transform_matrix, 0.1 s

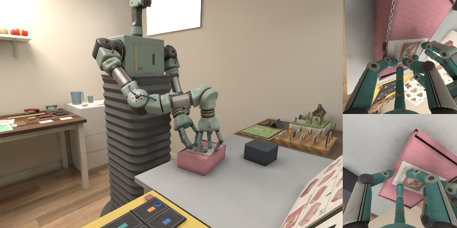R 557 -7 887, 6 12 -99, -99 -15 -7, 34, tips 0 -25 147, 21 12 146, -22 13 147. L 482 -40 890, 61 -6 -79, 48 82 31, 13, tips 0 15 146, 11 -7 146, -13 -8 147. Base. Camera 1034 -722 1236, -69 69 -22, 70 71 1
right matrix: 0.155 -0.986 0.055 0.557 -0.982 -0.147 0.119 -0.007 -0.109 -0.073 -0.991 0.887; gripper: 0.034; thumb: 0.000 -0.025 0.147; index: 0.021 0.012 0.146; middle: -0.022 0.013 0.147
left matrix: -0.628 0.482 0.611 0.482 0.568 0.821 -0.063 -0.040 -0.532 0.307 -0.789 0.890; gripper: 0.013; thumb: 0.000 0.015 0.146; index: 0.011 -0.007 0.146; middle: -0.013 -0.008 0.147
base: 0.000 0.000 0.000

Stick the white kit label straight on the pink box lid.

right matrix: 0.155 -0.986 0.055 0.557 -0.982 -0.147 0.120 -0.007 -0.111 -0.072 -0.991 0.887; gripper: 0.036; index: 0.024 0.013 0.147; middle: -0.021 0.012 0.147
left matrix: -0.628 0.481 0.612 0.481 0.568 0.820 -0.062 -0.039 -0.532 0.309 -0.789 0.889; gripper: 0.016; thumb: 0.000 0.015 0.147; index: 0.016 -0.008 0.148; middle: -0.014 -0.008 0.147
